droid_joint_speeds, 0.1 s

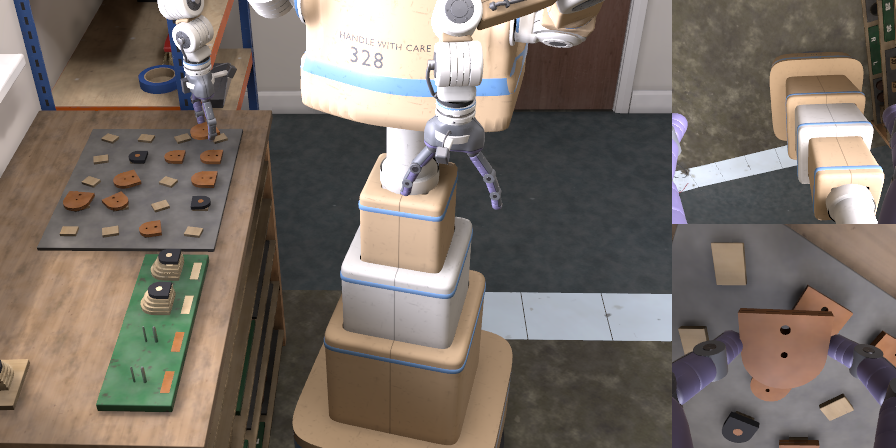R joints 49 131 -123 137 -22 -18 32, -33 -487 883, 0 0 -100, 74 67 0, 54, tips 0 -35 146, 0 35 147. L joints 131 11 -119 88 -72 40 -107, 412 162 1123, 0 0 -100, 0 -100 0, 126, tips 0 75 146, 0 -74 147. Torso joints 552. Base. Camera 1635 371 2022, -75 -25 -61, -29 96 -3

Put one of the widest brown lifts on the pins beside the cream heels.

[-0.35, -0.71, 1.35, 0.09, -0.86, -0.09, 1.53, 0.69, 0.000, 0.000, 0.000, 0.000, 0.000, 0.000, 0.01, 0.02, 0.01, 0.02, 0.00, -0.01, 0.01, 0.00, 0.000, 0.000, 0.000, 0.000, 0.000, 0.000, 0.000, 0.000, 0.000, 0.00]
